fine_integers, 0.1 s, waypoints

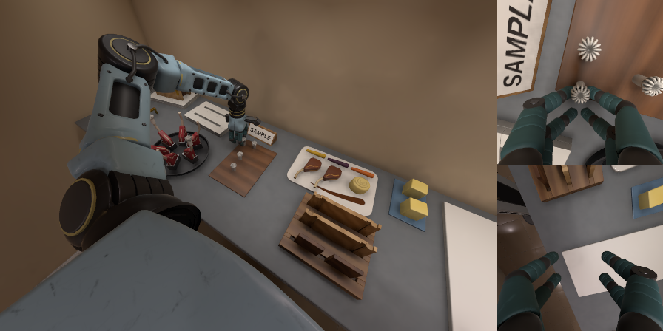R 385 -295 218, 0 1 -100, 99 -14 0, 59, tips 19 -38 131, 19 38 131, -19 37 131, -19 -37 131. L 486 437 25, 0 0 -100, -91 -42 0, 13, tips 19 15 131, 19 -14 131, -19 -11 131, -19 9 131. Base. Head 41 52. Camera 110 50 529, 46 41 -79, 66 -75 0
38462,-29453,21842,-23665,-20591,-35,5926,1876,-3779,13081,1857,3766,13125,-1857,3748,13103,-1857,-3749,13138,48634,43715,2532,26426,-16984,4,1257,1861,1464,13080,1857,-1413,13133,-1857,-1137,13084,-1857,868,13116,0,0,0,7201,9013

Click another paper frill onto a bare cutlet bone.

38432,-29443,21860,-23672,-20596,-80,6046,1875,-3802,13076,1857,3802,13127,-1857,3809,13099,-1857,-3821,13130,48632,43683,2623,26426,-16921,53,1163,1825,1416,13088,1857,-1330,13120,-1857,-737,13084,-1857,510,13115,1,1,-6,7191,9013
